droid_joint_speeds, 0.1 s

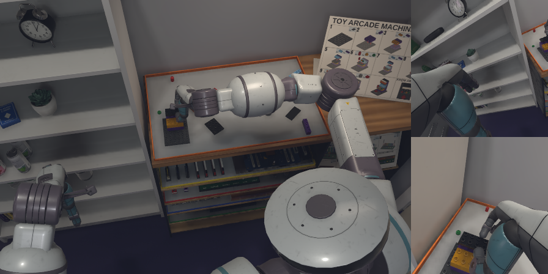R joints 130 31 -88 106 51 -82 104, 829 29 70, 17 27 -95, 93 -36 6, 13, tips 26 34 133, 26 80 136, 9 56 79. L joints 52 92 22 120 92 -90 31, 561 473 274, 0 0 -100, -100 0 0, 119, tips 21 14 152, 30 -130 154, 6 -130 154. Torso joints 266. Camera 28 340 1183, 49 -26 -83, -47 -88 0

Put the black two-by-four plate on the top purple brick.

[-0.06, 0.02, -0.01, -0.02, -0.04, 0.07, -0.04, 1.00, 0.000, 0.000, 0.000, 0.000, 0.000, 0.000, 0.000, 0.000, 0.000, -0.01, 0.01, -0.01, 0.00, 0.00, 0.01, 0.00, 0.00, 0.000, 0.000, 0.000, 0.000, 0.000, 0.000, 0.000, 0.000, 0.000, 0.000]
